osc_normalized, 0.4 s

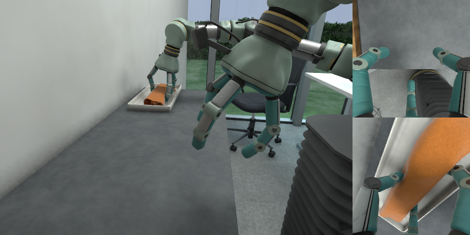R 723 -329 833, 30 1 -95, -95 -2 -30, 93, tips 0 -25 148, 56 40 146, -56 40 146. L 503 216 911, 40 0 -91, 45 -87 20, 90, tips 0 53 147, 45 -27 147, -46 -27 147. Base. Camera 519 543 1060, 14 -92 -36, -99 -16 1

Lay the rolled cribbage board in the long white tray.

[0.000, -0.007, 0.000, 0.000, 0.000, 0.000, -0.10, 0.000, -0.126, 0.031, 0.000, 0.000, 0.000, 0.000, 0.000, 0.000, 0.000, 0.000, 0.000, 0.000, 0.000, 0.000, -0.26, 0.000, 0.000, 0.000, 0.000, 0.000, 0.000, 0.000, 0.000, 0.000, 0.000, 0.000, 0.000]
